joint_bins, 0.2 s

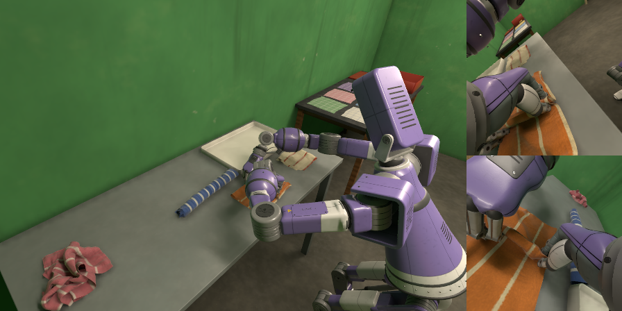R joints 105 7 -73 48 99 -69 -57, 603 62 858, -1 0 -100, -1 100 0, 0, tips 15 37 125, 21 51 126, 5 51 125, -13 47 121. L joints 103 44 -82 103 99 -58 -38, 473 57 858, 0 0 -100, -1 100 0, 0, tips 15 -37 125, 22 -50 126, 5 -52 126, -13 -47 121. Torso joints 373. Base. Camera 18 922 1702, 53 -64 -56, -75 -66 5

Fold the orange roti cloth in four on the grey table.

130 130 129 133 126 128 132 1 128 128 128 128 128 128 128 128 128 128 128 128 131 128 130 130 129 125 131 0 128 128 128 128 128 128 128 128 128 128 128 128 128 128 128 128
